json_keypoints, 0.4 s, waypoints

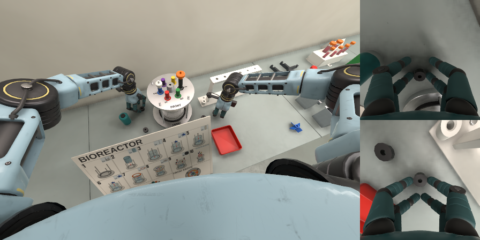R 455 -285 21, 0 0 -100, 85 -53 0, 26, tips 19 -20 131, 19 22 131, -19 9 127, -19 -7 127. L 568 147 22, 0 0 -100, 85 -53 0, 33, tips 19 25 131, 19 -25 131, -19 -21 132, -19 20 131. Base. Camera 119 -12 628, 47 -8 -88, -17 -99 0
{"right": {"points": [454.6, -285.5, 141.1, 435.7, -273.1, 21.0, 474.5, -297.5, 21.1], "thumb": [18.7, -20.5, 130.5], "index": [18.6, 21.6, 130.8], "middle": [-18.6, 9.1, 127.5], "ring": [-18.6, -7.4, 127.1]}, "left": {"points": [568.8, 147.1, 141.5, 591.1, 132.9, 21.5, 545.9, 161.2, 21.6], "thumb": [18.5, 24.8, 131.4], "index": [18.6, -24.7, 131.1], "middle": [-18.6, -21.4, 131.6], "ring": [-18.6, 20.3, 130.9]}, "base": [0.0, 0.0, 0.000]}

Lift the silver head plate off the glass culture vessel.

{"right": {"points": [455.7, -282.6, 213.5, 433.2, -267.9, 93.4, 479.2, -296.8, 93.6], "thumb": [18.7, -25.4, 130.5], "index": [18.6, 25.7, 130.9], "middle": [-18.6, 24.2, 131.1], "ring": [-18.6, -24.3, 130.8]}, "left": {"points": [560.2, 146.6, 211.5, 581.0, 129.2, 91.4, 538.6, 164.1, 91.6], "thumb": [18.5, 25.3, 131.3], "index": [18.6, -25.4, 131.1], "middle": [-18.6, -25.1, 131.6], "ring": [-18.6, 23.9, 130.9]}, "base": [-0.1, 0.1, 0.000]}
